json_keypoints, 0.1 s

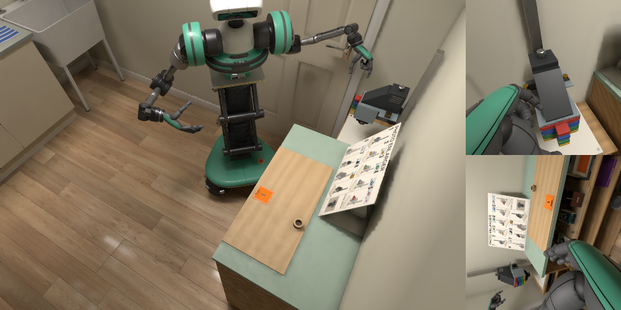R 346 -250 1103, -22 96 16, 71 27 -65, 96, tips 15 -12 123, 21 106 124, 4 106 125, -13 107 122, -28 104 102. L 169 606 1040, 40 -25 -88, -60 -80 -4, 47, tips 16 -4 124, 15 -89 125, 6 -43 74, -10 -40 66, -21 -39 60. Base. Camera 1292 -201 2064, -59 7 -81, 17 98 -4
{"right": {"points": [372.4, -365.4, 1083.8, 305.2, -265.5, 1140.9, 387.4, -234.3, 1065.2], "thumb": [14.9, -12.1, 123.0], "index": [21.1, 105.7, 124.2], "middle": [3.9, 106.3, 125.3], "ring": [-12.5, 106.7, 121.6], "little": [-28.2, 104.4, 102.2]}, "left": {"points": [120.4, 636.7, 1145.4, 148.6, 579.3, 1038.5, 188.7, 633.1, 1041.2], "thumb": [15.6, -4.0, 124.4], "index": [15.2, -89.1, 125.4], "middle": [6.3, -43.2, 74.2], "ring": [-9.5, -40.3, 66.1], "little": [-21.0, -38.8, 59.6]}, "base": [0.0, 0.0, 0.000]}

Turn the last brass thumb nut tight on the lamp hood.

{"right": {"points": [372.6, -365.1, 1083.9, 305.4, -265.2, 1140.9, 387.6, -234.0, 1065.2], "thumb": [14.9, -12.0, 123.1], "index": [21.1, 105.6, 124.3]}, "left": {"points": [120.3, 628.8, 1147.8, 148.4, 570.9, 1041.2, 188.6, 624.3, 1043.7], "thumb": [15.5, -4.2, 124.4], "index": [15.3, -88.8, 125.3], "middle": [6.3, -43.1, 74.1], "ring": [-9.6, -40.3, 65.5], "little": [-21.2, -39.3, 59.2]}, "base": [0.0, 0.1, 0.000]}
